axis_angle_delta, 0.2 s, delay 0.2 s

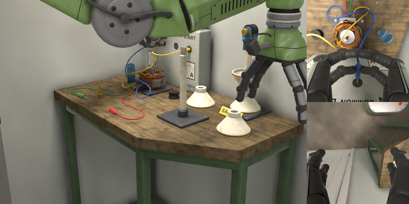R 404 -335 174, 0 0 -100, 0 100 0, 126, tips 18 -74 147, 18 74 147, -18 74 147, -18 -74 147. L 607 349 143, 1 0 -100, -2 100 0, 0, tips 18 7 131, 18 -5 131, -18 -10 129, -18 11 130. Base. Camera -228 -788 451, 56 76 -34, 80 -60 -1

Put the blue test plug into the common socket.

right position: -0.1 0.0 0.0
left position: 1.4 0.0 0.1; rotation: -0.25 -0.96 0.09 0.1; gripper: 0.0; thumb: 0.1 -2.1 -1.8; index: 0.0 3.1 -2.9; middle: 0.0 2.9 -2.4; ring: 0.0 -3.1 -2.6
base: 0.0 0.0 0.0
